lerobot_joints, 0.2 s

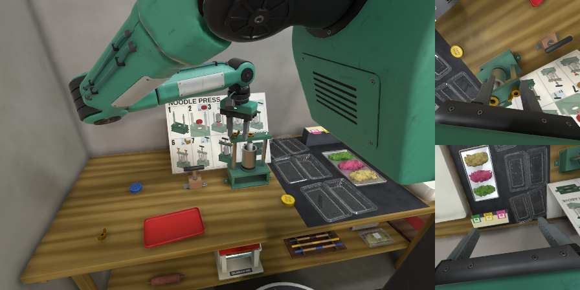R joints 76 49 -79 103 81 -92 53, 583 -257 1127, 0 0 -100, 0 100 0, 110. L joints 49 42 -74 120 57 -92 32, 441 153 993, 2 -1 -100, 66 75 0, 46. Torso joints 829. Base. Camera -182 326 1346, 84 -14 -52, -17 -99 -2
{"right_j1.pos": 75.9, "right_j2.pos": 49.1, "right_j3.pos": -79.0, "right_j4.pos": 102.9, "right_j5.pos": 80.9, "right_j6.pos": -92.2, "right_j7.pos": 52.8, "right_grip.pos": 100, "left_j1.pos": 49.3, "left_j2.pos": 42.1, "left_j3.pos": -74.1, "left_j4.pos": 120.1, "left_j5.pos": 57.4, "left_j6.pos": -92.4, "left_j7.pos": 31.6, "left_grip.pos": 42, "t1.pos": 829.3, "forward.pos": 0.0, "left.pos": 0.0, "turn_left.pos": 0.0}

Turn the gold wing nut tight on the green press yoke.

{"right_j1.pos": 75.8, "right_j2.pos": 49.1, "right_j3.pos": -79.0, "right_j4.pos": 102.8, "right_j5.pos": 80.9, "right_j6.pos": -92.1, "right_j7.pos": 52.7, "right_grip.pos": 100, "left_j1.pos": 50.1, "left_j2.pos": 39.4, "left_j3.pos": -72.7, "left_j4.pos": 115.6, "left_j5.pos": 58.0, "left_j6.pos": -93.1, "left_j7.pos": 34.4, "left_grip.pos": 42, "t1.pos": 829.2, "forward.pos": 0.0, "left.pos": -0.1, "turn_left.pos": 0.0}
